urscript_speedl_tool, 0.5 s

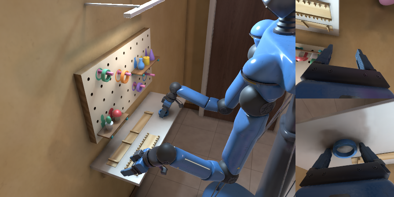R 72 933 1256, -31 94 14, -41 0 -91, 88. L -116 770 656, -70 64 31, -41 0 -91, 73. Base. Camera 949, -2 54 84, 100 5 0

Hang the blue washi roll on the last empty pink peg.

speedl(in_tool([0.000, 0.000, 0.000, 0.00, 0.00, 0.00]), a=5) # right
rq_move(76) # right
speedl(in_tool([0.000, 0.000, 0.000, 0.00, 0.00, 0.00]), a=5) # left
rq_move(57) # left
set_base([0.000, 0.000, 0.000])
